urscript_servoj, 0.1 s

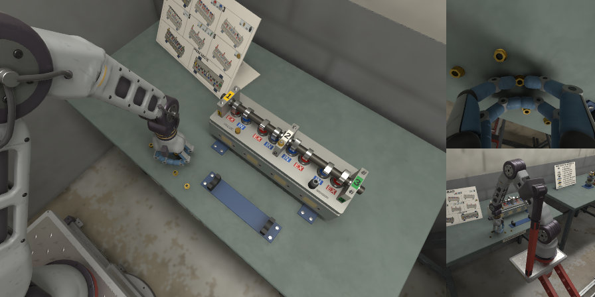R joints -12 38 119 -5 29 75, 694 84 880, -9 -6 -99, 53 -85 0, 11, tips 19 -14 131, 18 13 131, -18 6 130, -18 -6 129. Torso joints 470. Base. Camera 558 -249 1639, 32 28 -91, 65 -76 -1
servoj([-0.2127, 0.6600, 2.0774, -0.0885, 0.5108, 1.3004])
rq_move(233)
set_thumb([0.019, -0.014, 0.131])
set_index([0.018, 0.013, 0.131])
set_middle([-0.018, 0.006, 0.130])
set_ring([-0.018, -0.006, 0.129])
set_torso([0.470])
set_base([0.000, 0.000, 0.0000])

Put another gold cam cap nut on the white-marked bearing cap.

servoj([-0.2113, 0.6142, 2.0736, -0.0812, 0.5649, 1.2809])
rq_move(255)
set_thumb([0.019, -0.008, 0.128])
set_index([0.018, 0.003, 0.126])
set_middle([-0.018, 0.000, 0.126])
set_ring([-0.018, 0.000, 0.126])
